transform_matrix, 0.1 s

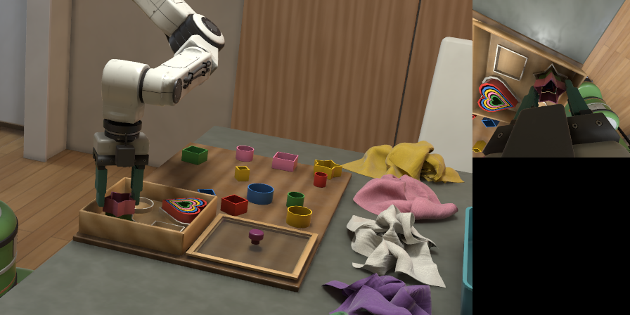R 654 -287 77, 0 0 -100, -71 -70 0, 55. Base. Camera 1384 -1466 643, -37 87 -32, 90 42 11
matrix: 0.703 -0.712 0.000 0.654 -0.712 -0.703 -0.001 -0.287 0.001 0.001 -1.000 0.077; gripper: 0.055
base: 0.000 0.000 0.000

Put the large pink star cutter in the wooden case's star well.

matrix: 0.703 -0.712 0.000 0.654 -0.712 -0.703 -0.002 -0.288 0.001 0.001 -1.000 0.061; gripper: 0.053
